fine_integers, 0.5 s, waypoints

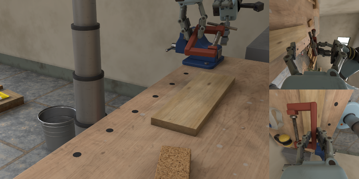R 553 -166 187, 14 11 -98, -98 -13 -15, 17. L 607 -88 206, 14 -95 -29, -9 -30 95, 104. Camera 867 -1009 393, -48 78 -39, 85 52 0
55343,-16622,18719,-22347,19532,-484,1725,60660,-8787,20621,18682,115,1921,10368

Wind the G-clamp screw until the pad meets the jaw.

55326,-16595,18934,-22311,19495,-548,51,60666,-8744,20372,18725,-276,2208,6438
